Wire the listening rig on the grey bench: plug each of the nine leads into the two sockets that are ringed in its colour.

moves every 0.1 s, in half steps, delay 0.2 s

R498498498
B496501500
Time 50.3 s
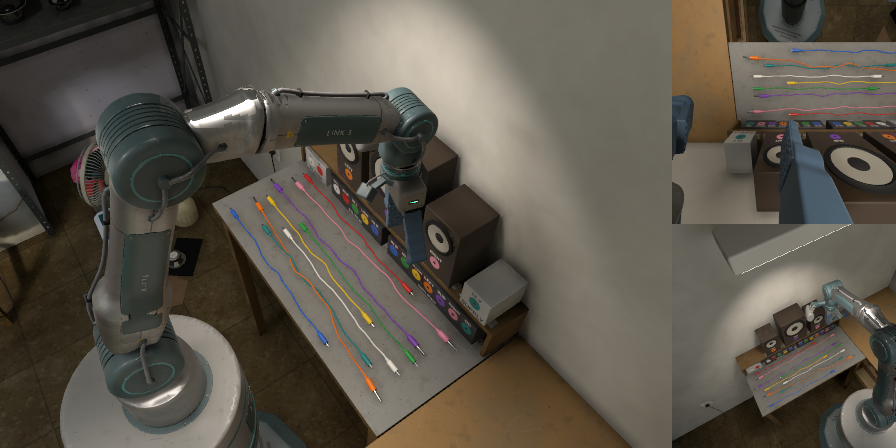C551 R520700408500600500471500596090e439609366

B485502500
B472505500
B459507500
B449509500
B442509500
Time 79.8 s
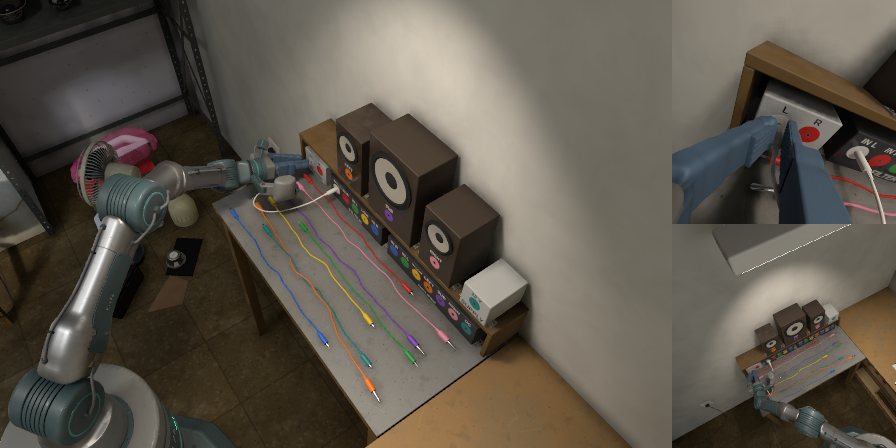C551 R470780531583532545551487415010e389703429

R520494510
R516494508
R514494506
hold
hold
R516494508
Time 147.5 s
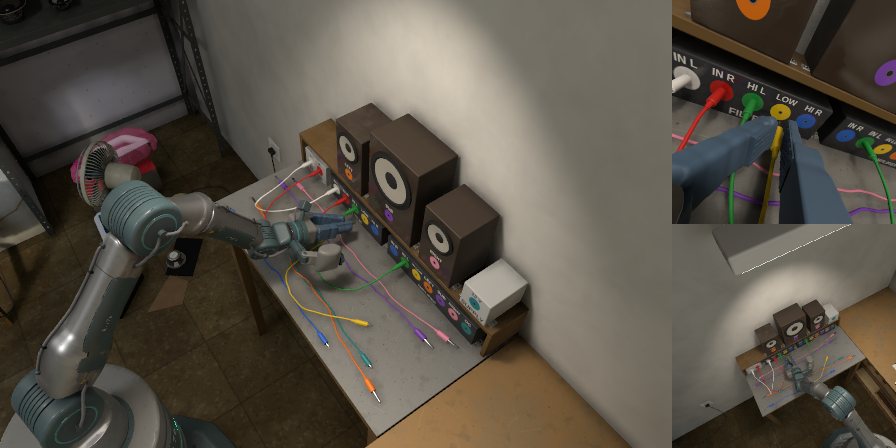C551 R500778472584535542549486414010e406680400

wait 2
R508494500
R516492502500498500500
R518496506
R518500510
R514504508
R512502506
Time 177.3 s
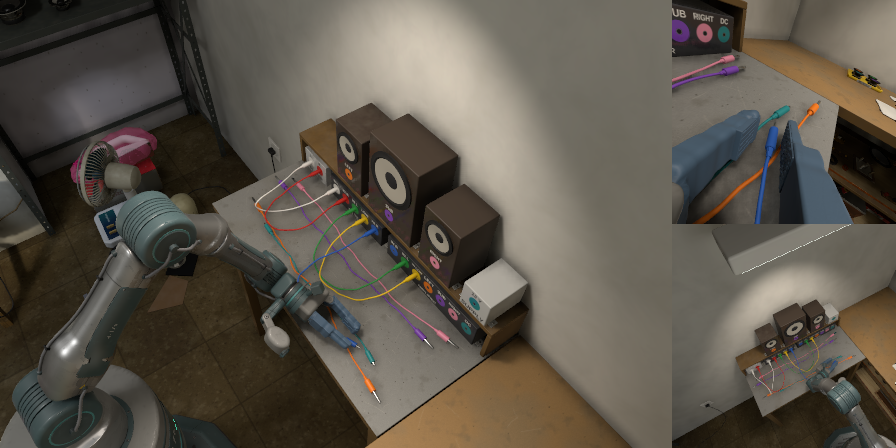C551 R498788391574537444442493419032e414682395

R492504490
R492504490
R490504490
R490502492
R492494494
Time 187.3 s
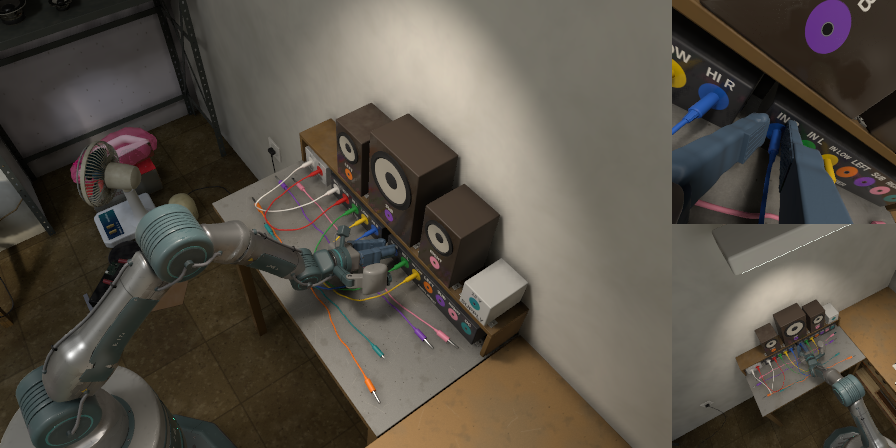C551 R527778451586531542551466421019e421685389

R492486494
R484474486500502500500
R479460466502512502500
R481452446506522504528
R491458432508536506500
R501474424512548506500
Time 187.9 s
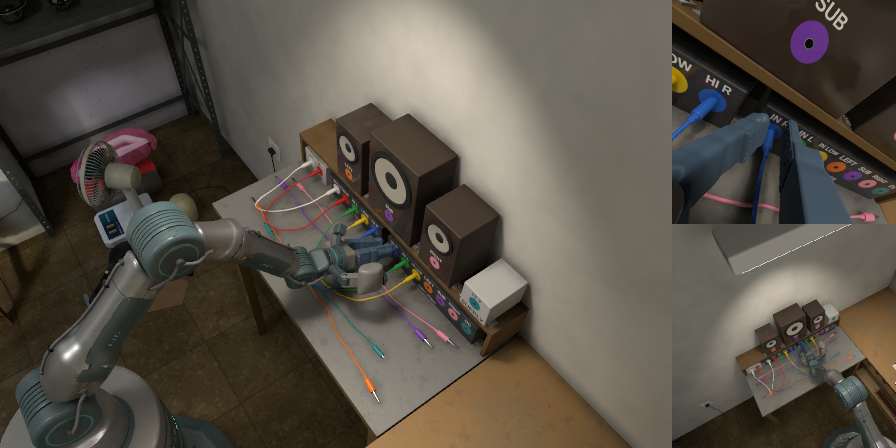C551 R524773448587530539548466419019e418680387

R507490424512554506500
R511498422514556506500
R513506422514556504500
R513512424514556502500
R515516424514558500500
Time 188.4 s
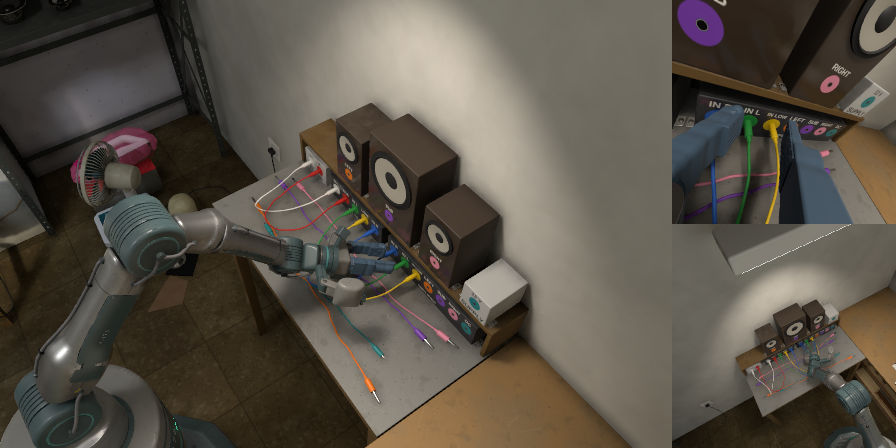C551 R525767429594533504511478403047e412676387

R515518424514558498500
R515522426514556498500
R515524426514554496500
R517526432512550496500
R517524440510544494500
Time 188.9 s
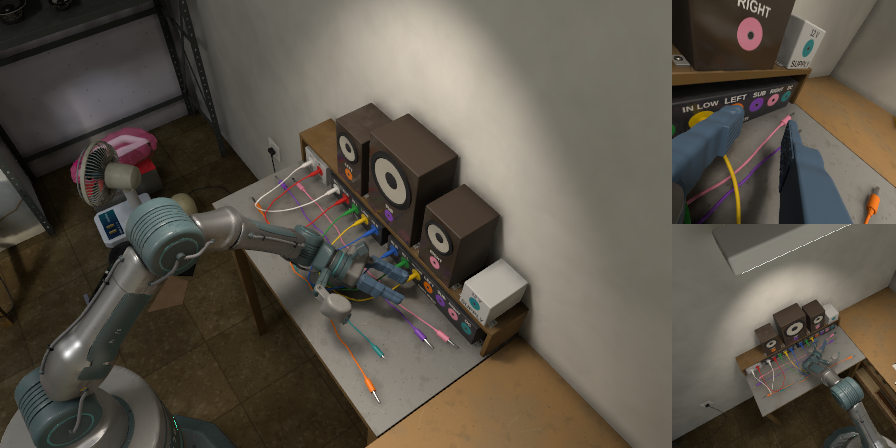C551 R529772409585536461461492408047e419684392

R515522456506526496500
R512516472502510498500
R506506484
hold
R500498498500500500500
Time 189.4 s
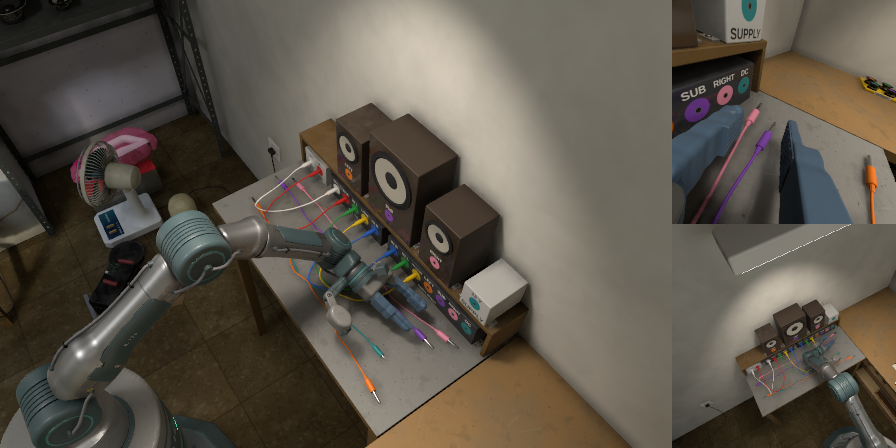C551 R534779395570537439434500425047e427694393

R500498500
hold
R500498498500500500479
R508502496498498502500
R518510492496496504500
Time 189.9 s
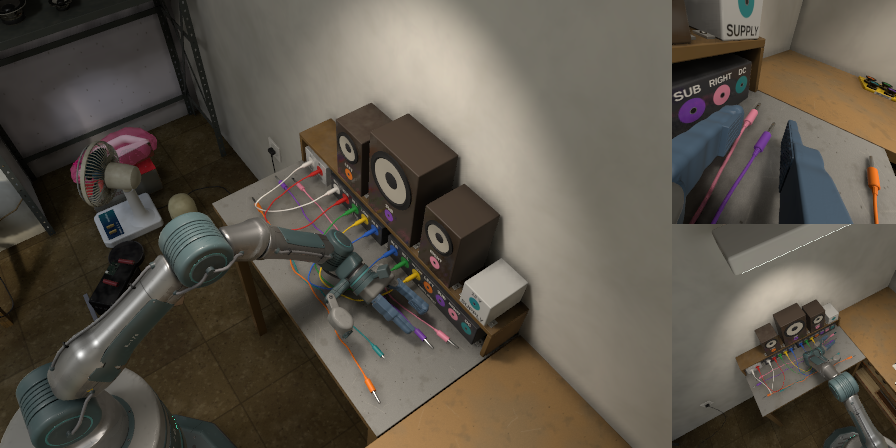C551 R534780395570537439434500425047e428695393

R522522492494494506500
R518530494494494506500
R510532494496496504500
R504528496
R502518500
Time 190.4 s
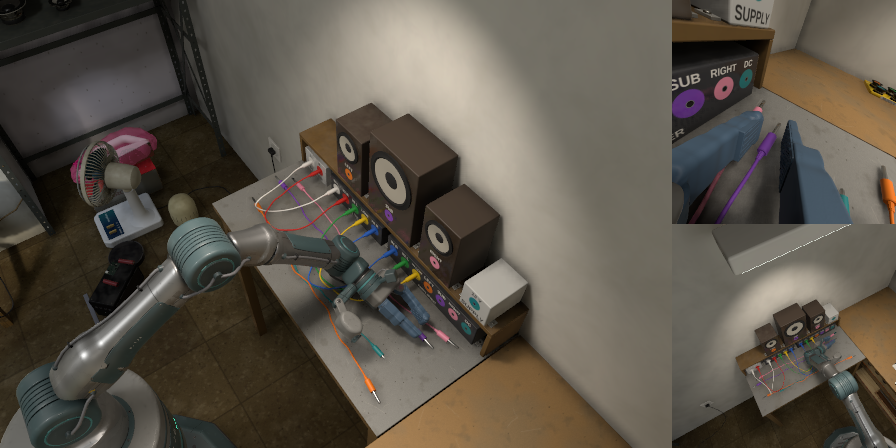C551 R539784394570538440437494423026e431699393

R502508502
R502506502
hold
R500506500500500500476
hold
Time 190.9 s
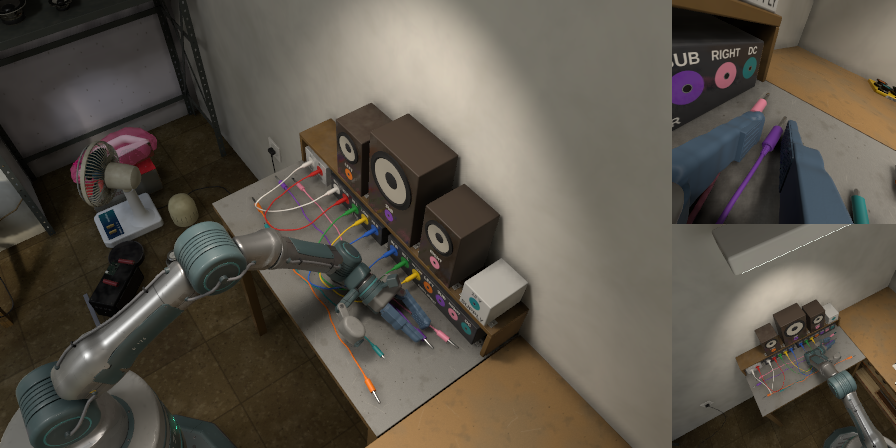C551 R540788394571537440437494422024e433703393

hold
hold
hold
R496504496500500502500
hold
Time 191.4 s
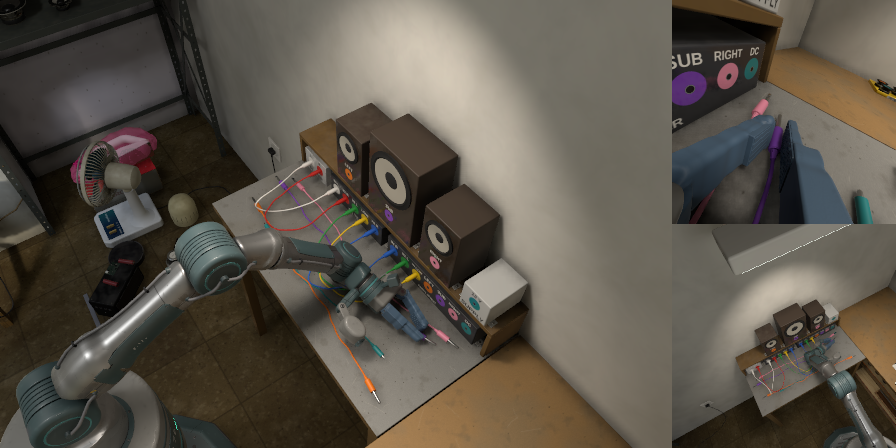C551 R540789394571537440437494422012e433703394

hold
R496490494
R494470492502500498500
R494432488504500492500
R494402484506502490500
R498382480506500488500
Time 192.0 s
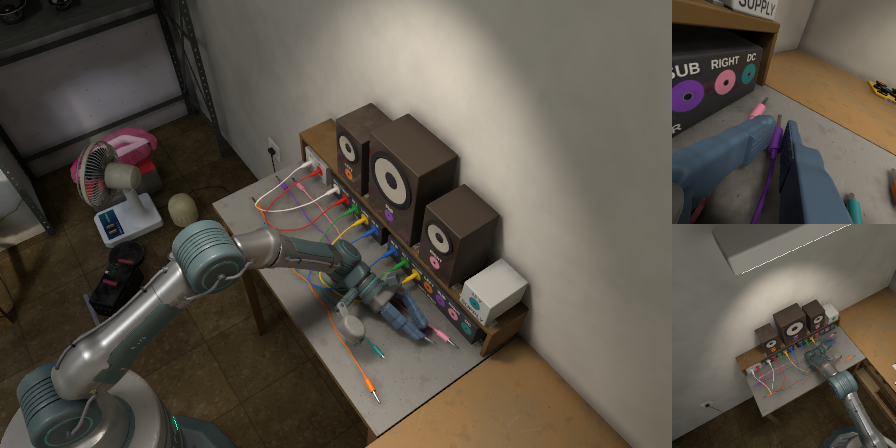C551 R540785393572536441438495422012e432701393

R502372478506498484500
R506366478506494482500
R510366480504488480500
R514366480502484478500
R516366480502482476500
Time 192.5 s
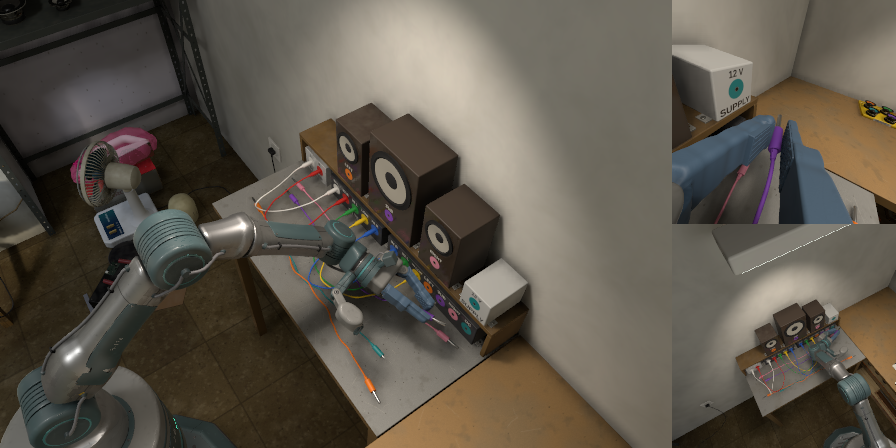C551 R540752389578530445441508420012e422682384

R518366480502482476500
R520366480500480476500
R520366480498480474500
R520368476496480474500
R522368476496482476500
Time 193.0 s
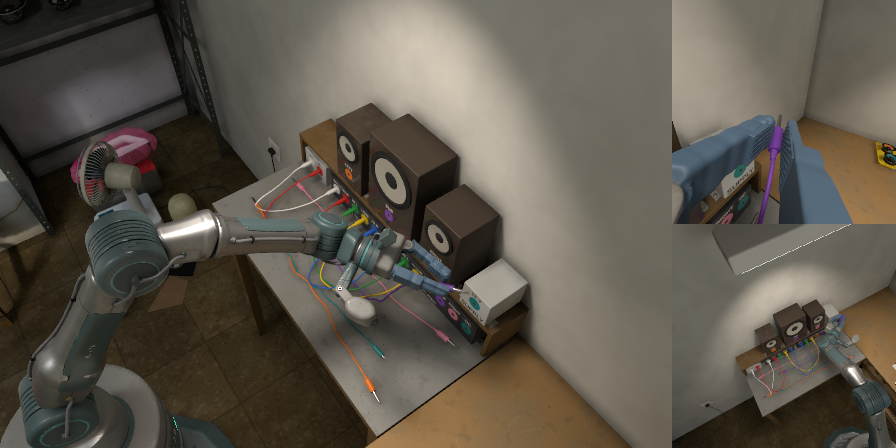C551 R546716384591512460459520411012e411668372

R524368474496484476500
R524368472494488474500
R527370468494490474500
R529372464496494474500
R533374459498498474500
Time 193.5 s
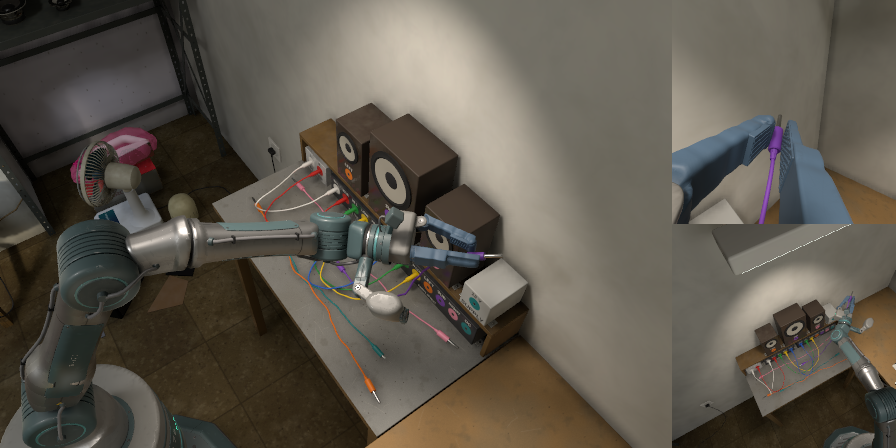C551 R553680377596489474477524406012e404661362

R537380455502502474500
R539388449504506474500
R535402447504508474500
R527422446504508478500
R499446452502506488500
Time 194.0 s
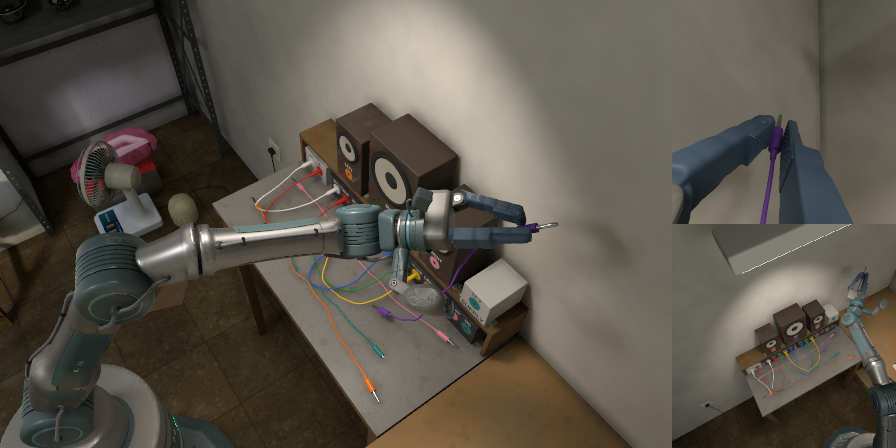C551 R562651366591470473482528406012e411664358

R469468463500504496500
R434480485498500504500
R416494507498498510500
R408498526500494510500
R413502541500492510500
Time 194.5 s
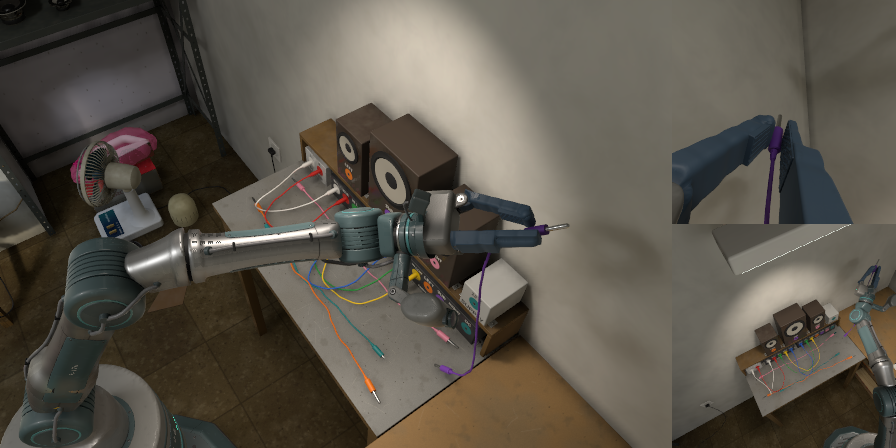C551 R556638356588463470481530407012e409662355

R419502549498490508500
R425500557498488506500
R429498563498486504500
R435498571498484504500
R441498577496482502500
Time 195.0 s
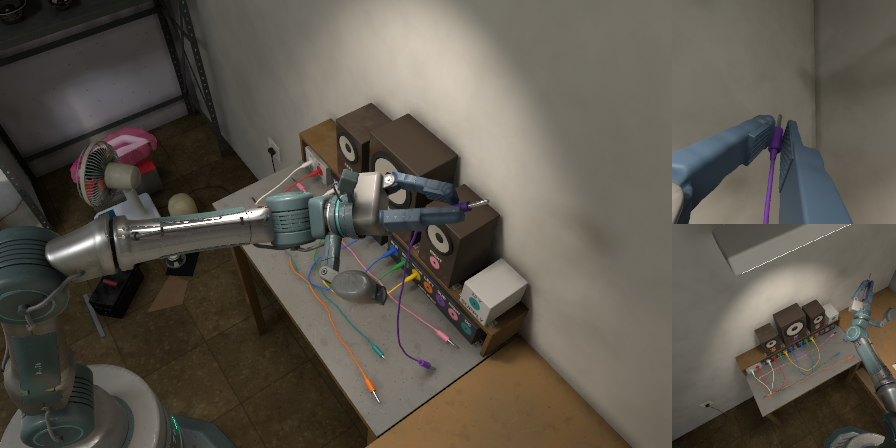C551 R534639368592468479487528405012e386652353

R449500581496480502500
R453506583494480502500
R455516577492480504500
R455546557488482510500
R457578537484484514500
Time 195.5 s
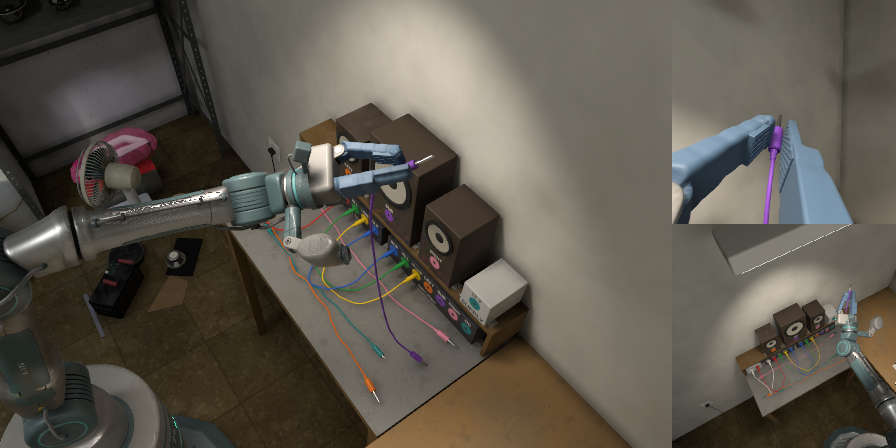C551 R520640390595470496503523403012e373649351

R462604527482484518500
R466620527480486522500
R467626529478484522500
R467624533478482522500
R469624537478482522500
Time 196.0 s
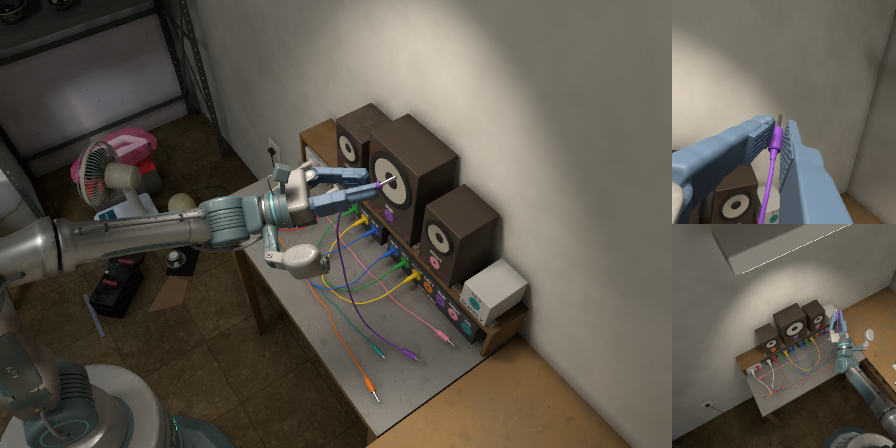C551 R509666400598486514515508401012e366648348

R471624546480482522500
R473622552480482524500
R475618554482482522500
R479618558482480522500
R483616564484480520500
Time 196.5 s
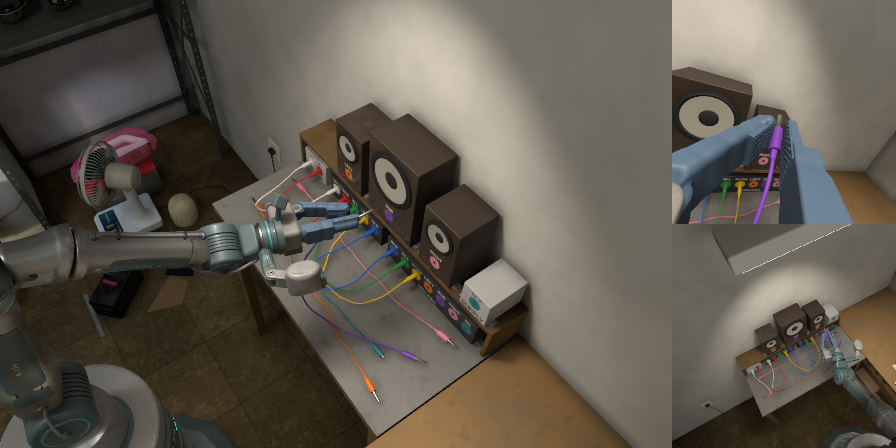C551 R502700412595509530531493405012e368649350

R489612570484482520500
R497608574486484518500
R511602576488486514500
R523594578492490510500
R537580575496492508500
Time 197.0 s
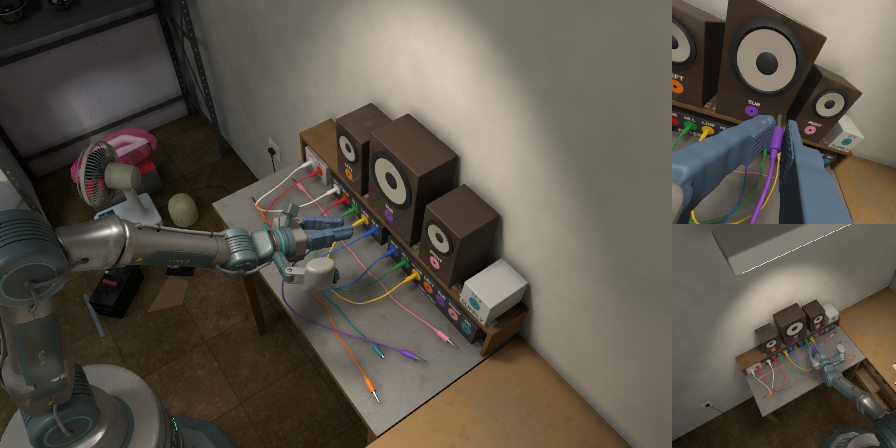C551 R500732431585531542547487413012e381652360

R543562565498494504500
R537538545
R526518524
R512502508
hold
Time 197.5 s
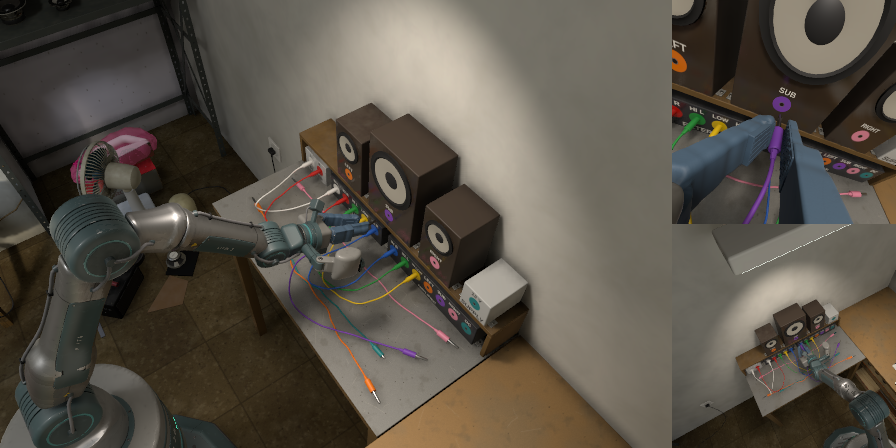C551 R509750448582537545553486416012e399662376

hold
hold
hold
hold
hold
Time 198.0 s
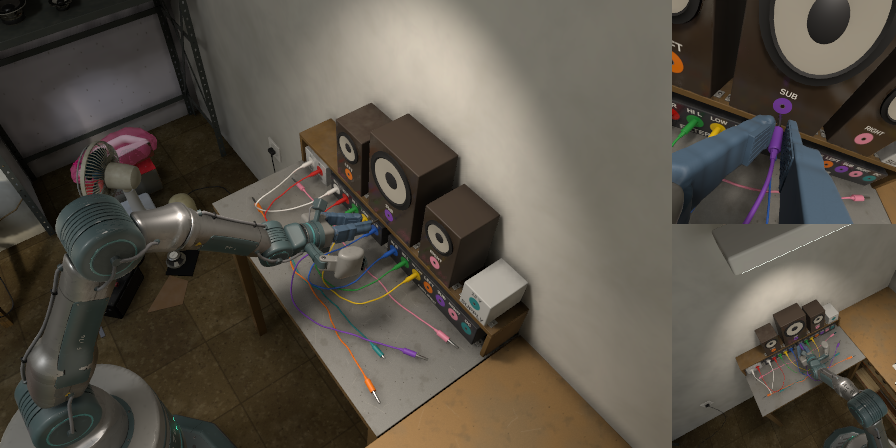C551 R510751449582536545553486416012e401664377

R500494498
hold
hold
hold
R506496500500500502500
R514494504
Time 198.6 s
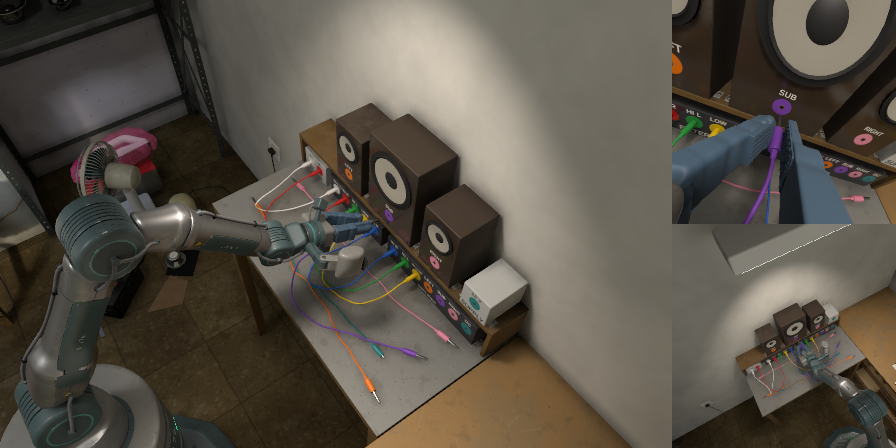C551 R511750449582536545552486416012e401664377

R518496508498500502500
R518500508
R514504508
R512504506
R510502506
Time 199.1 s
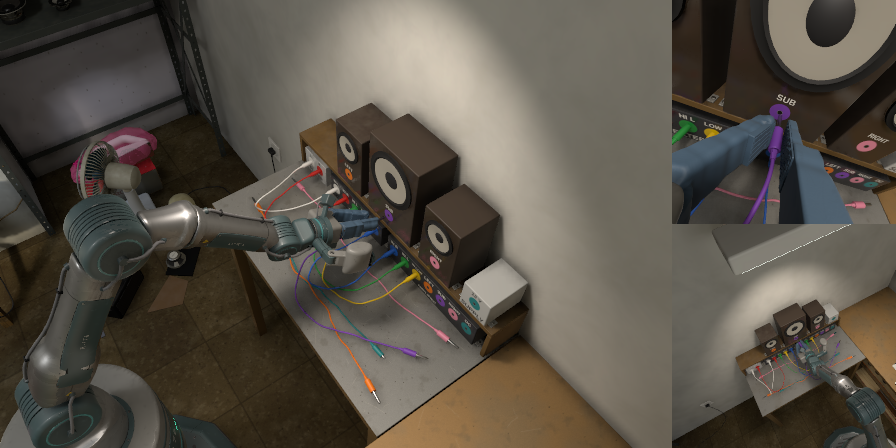C551 R515751451581538545553486416012e403665378

R508500504
R508498504
R508494504
R506496502
hold
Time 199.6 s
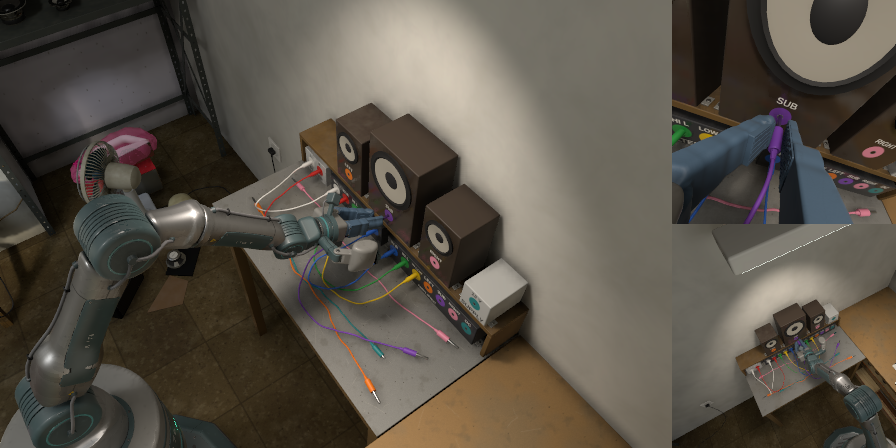C551 R518752453581538545553486416012e405667380

hold
hold
R500496498500502500500
R506496502
R516496508
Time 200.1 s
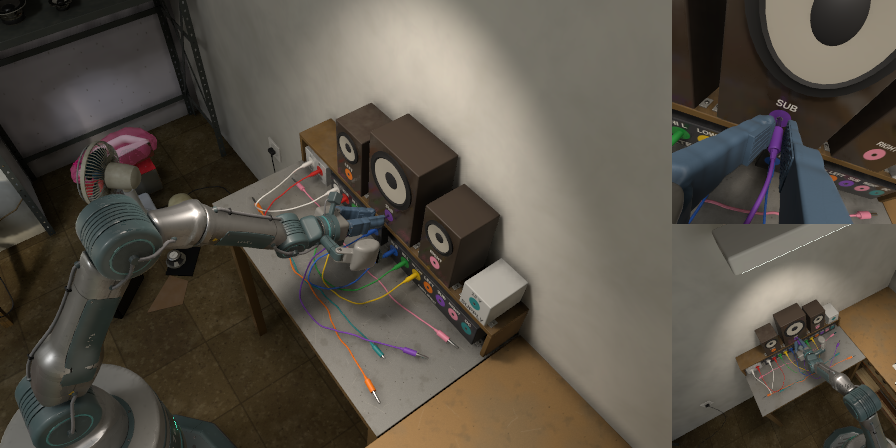C551 R518752454581538545553486416012e406668380

R520496510
R522496510
R520496512
R522496512
R520496510
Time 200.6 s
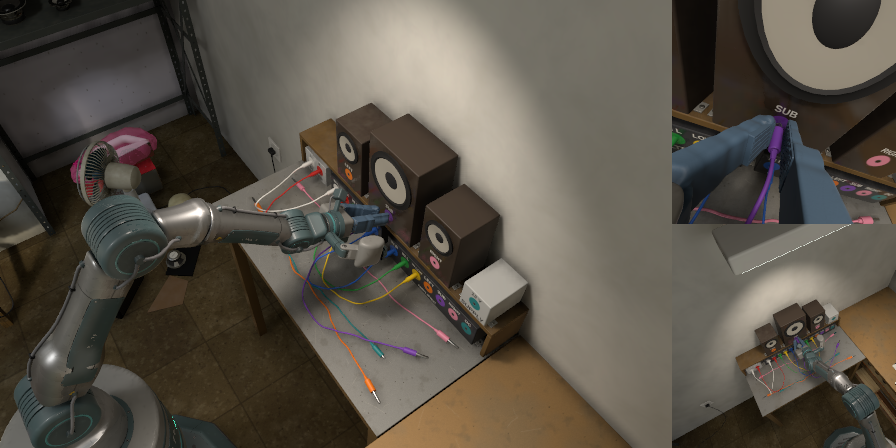C551 R521752456581539544553486416012e407669382

R514494508
R514494506
hold
hold
hold
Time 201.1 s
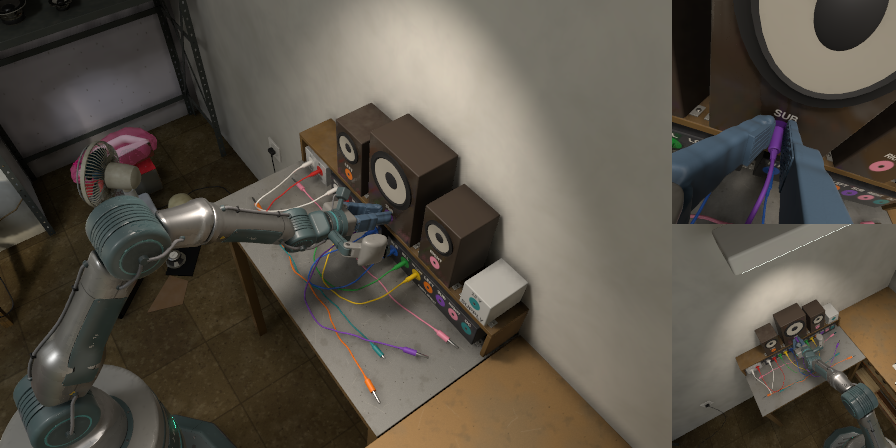C551 R523752457581538544553486416012e409671382

R516494508
R518494510
hold
R516494508
R508492504
R500492498502500498510
R500492496502500498509
hold
R498492498
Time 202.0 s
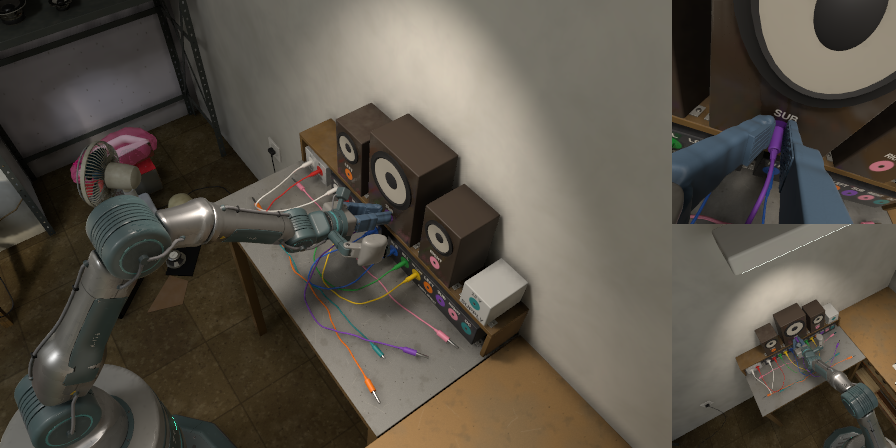C551 R523752457581538545553486416013e408670382

hold
hold
hold
hold
hold
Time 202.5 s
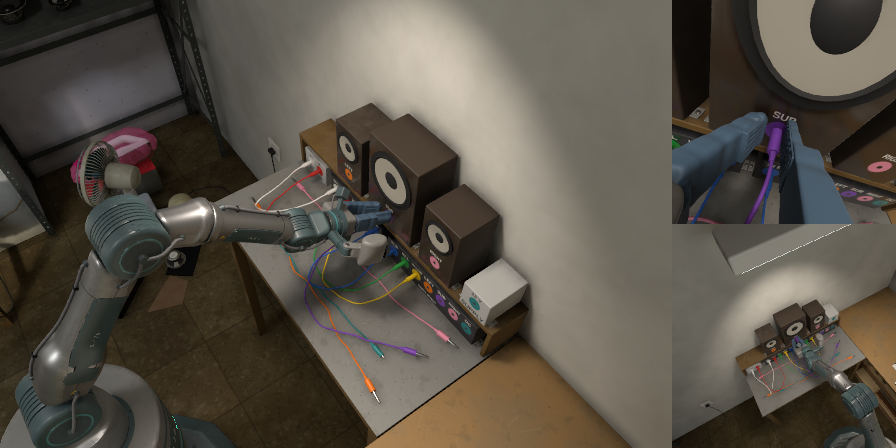C551 R523751457581537545552486416021e408670382

hold
R498498498
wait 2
R490488490
R482476478500502500500
R479464450500510500500
R481466422500520500526
R490480392502534502500
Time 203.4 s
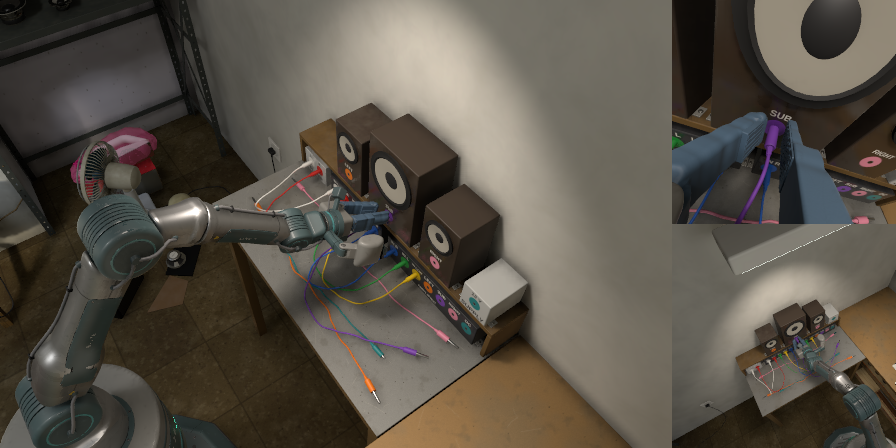C551 R520748453582537543551486415021e406668380

R502502372504546502500
R510524364504554500500
R514540364504556500500
R514554368502554500500
R514562372502552500500
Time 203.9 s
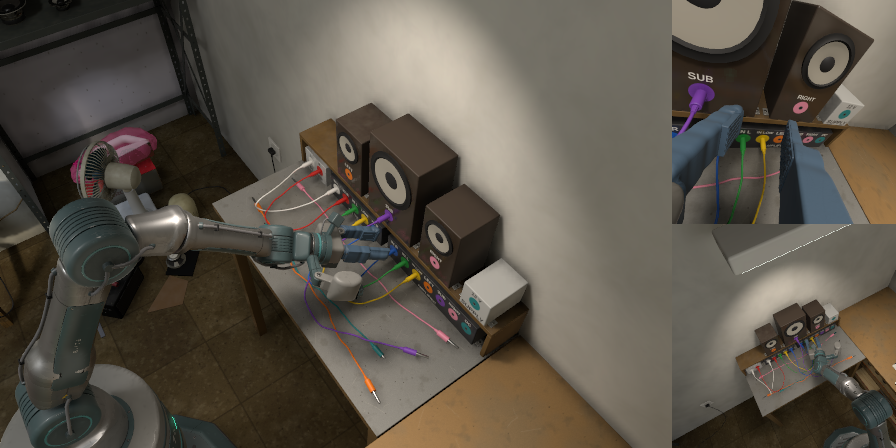C551 R520748423592537512517490402047e400662374

R516574380502550500500
R518580390502548500500
R520584408502538498500
R519580426502528498500
R515560454
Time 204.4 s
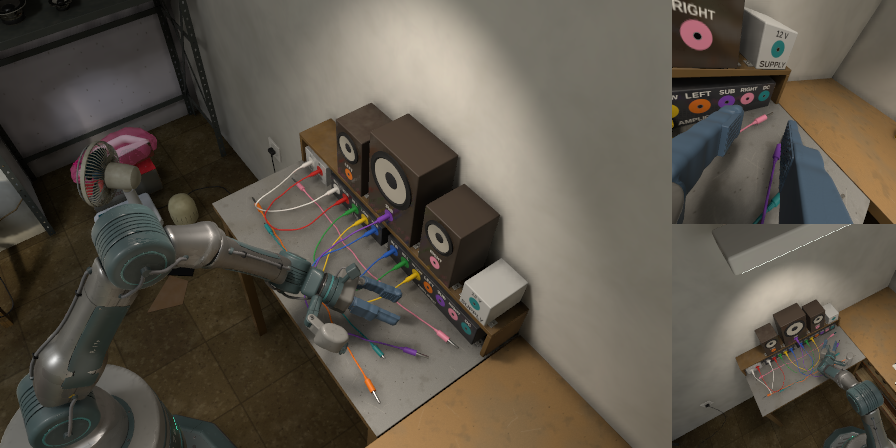C551 R525767392588538472473492404047e411670377

R510538478500506500500
R504516492
hold
hold
hold
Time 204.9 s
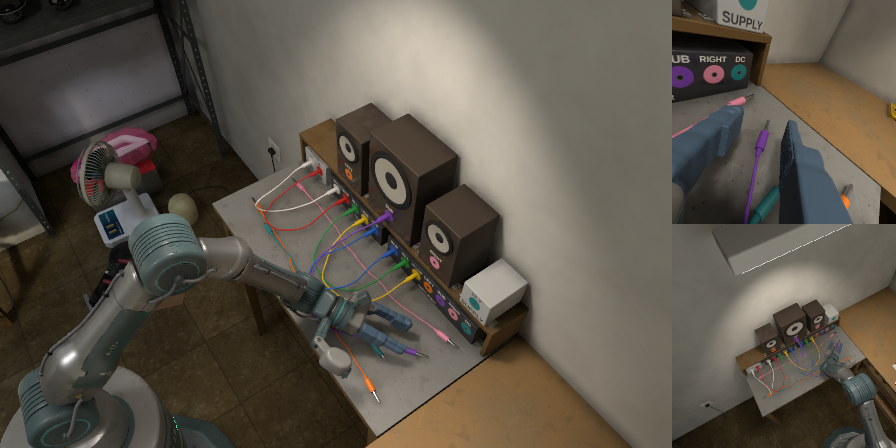C551 R528780383585537464464493407047e422679379

hold
hold
R500498500
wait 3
R508504500500500500473
R520510500
R522522500
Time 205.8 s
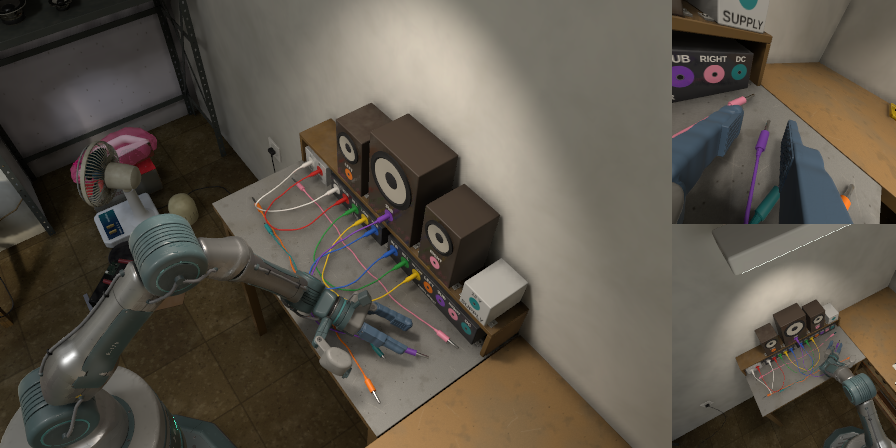C551 R528780383585537464464493407047e422679379

R516530498
R508532498
R502526500
R500518502
R500510504
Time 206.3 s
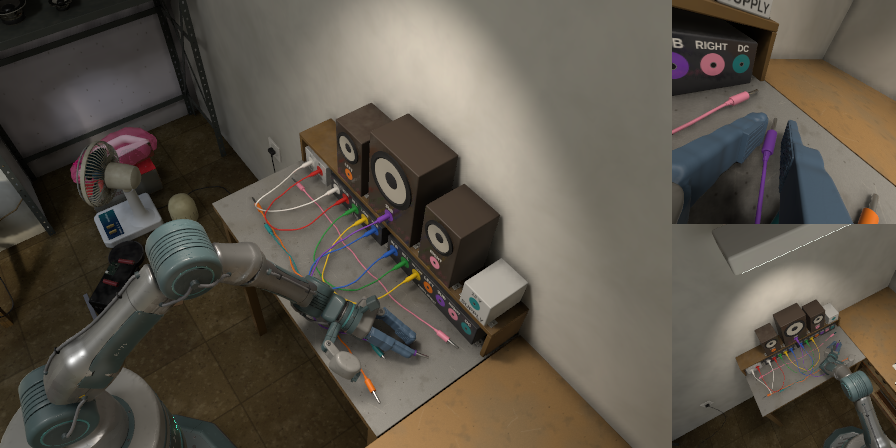C551 R533787384585537464464493407020e427686381

R500506502500500500480
hold
hold
hold
hold
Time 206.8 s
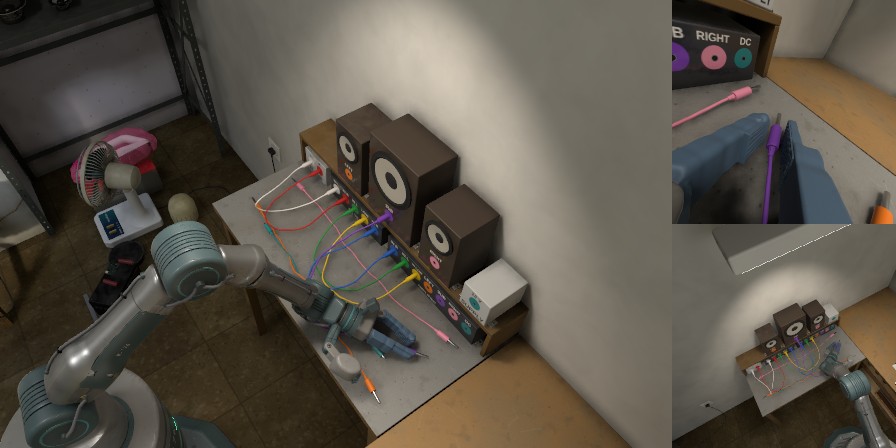C551 R533789384586536464463493407013e429688382

hold
R498490500
R498470502500496502500
R498436508496486502500
R496418514490474502500
R496424522484460502500
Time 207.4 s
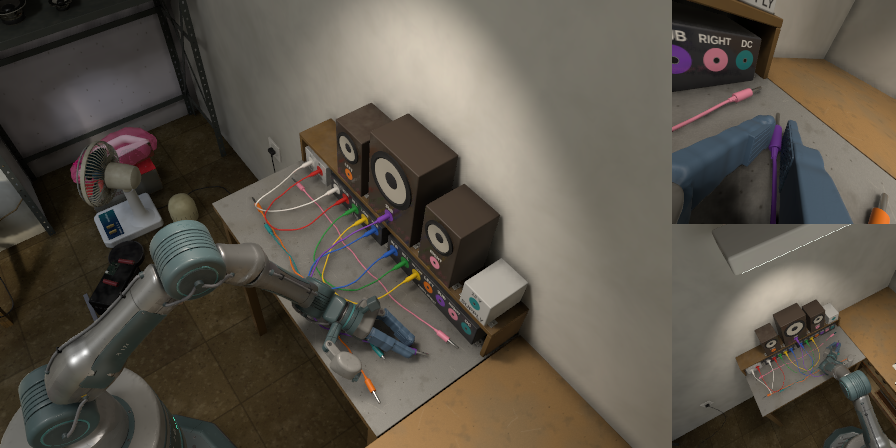C551 R533786385586537464465493407012e427686381

R498444528478450502500
R497462532476446500500
R497476534478446496500
R499492536478446494500
R503508540480446492500
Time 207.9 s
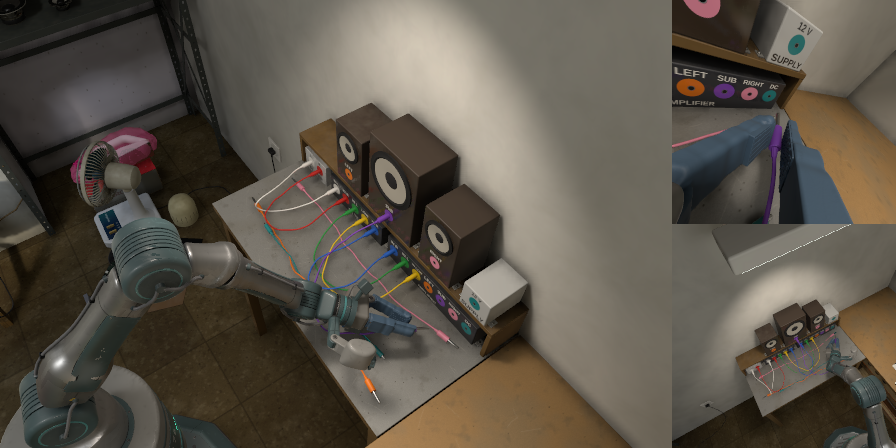C551 R533770391593535493501476403012e418673372

R515528542482452492500
R525542544486460492500
R525538534494476494500
R520526522
R510510510
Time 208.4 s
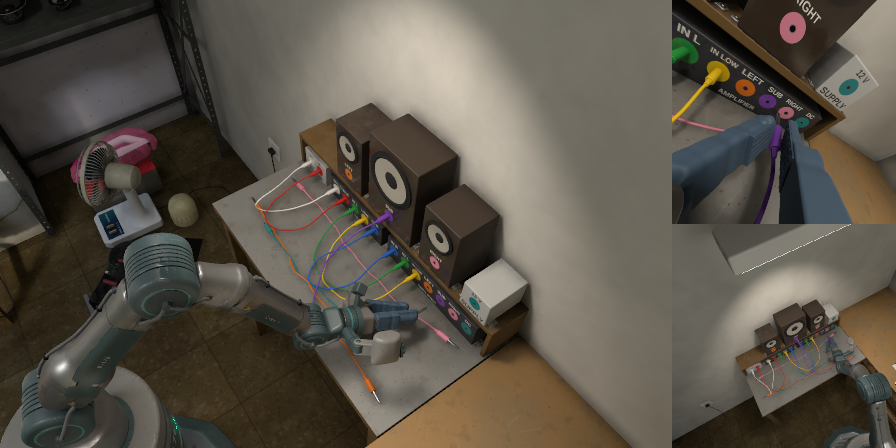C551 R536774402591531529540457419012e425677366

hold
hold
R500498500
hold
R506496504
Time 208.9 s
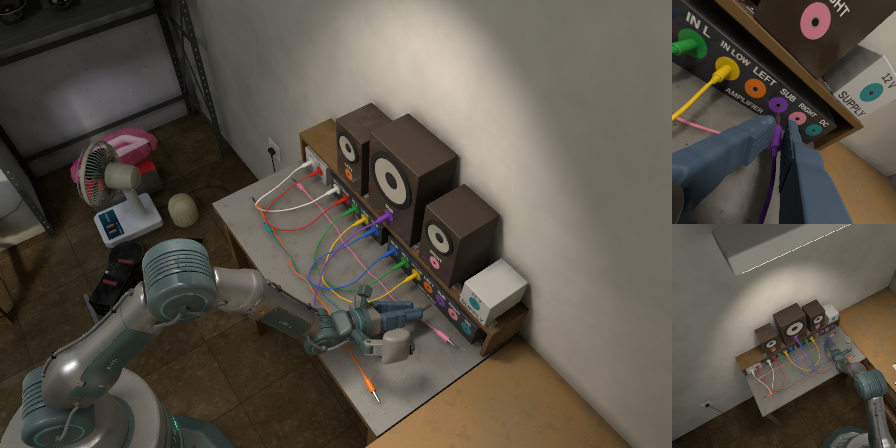C551 R539778405590530532543457421012e428681367

R512494506
R518496510
R518500510
R514502510
R510504508
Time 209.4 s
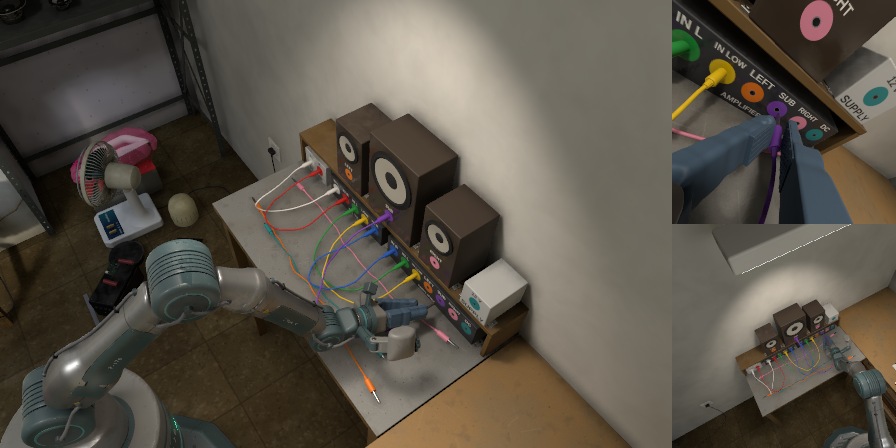C551 R542778407590530532543457421012e429682368

R508502506
R508502504
R508498506
R510496506
R506494504
